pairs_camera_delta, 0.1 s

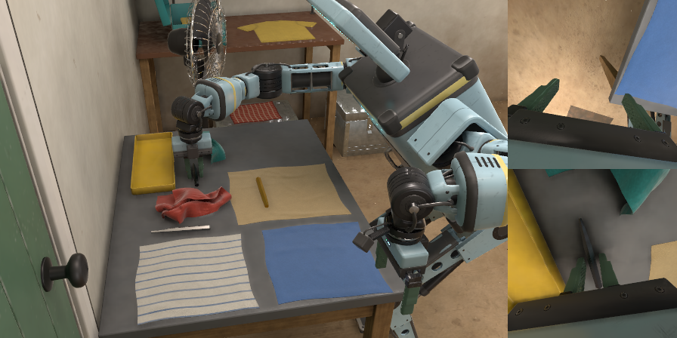R -176 13 1462, 3 84 53, 98 -12 13, 24. L 264 218 924, 2 85 53, -17 -52 84, 110. Base. Camera 1554, -2 -85 -53

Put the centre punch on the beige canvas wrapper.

R: grip=-4 | base forward=+0 left=+0 turn_left=+0.0
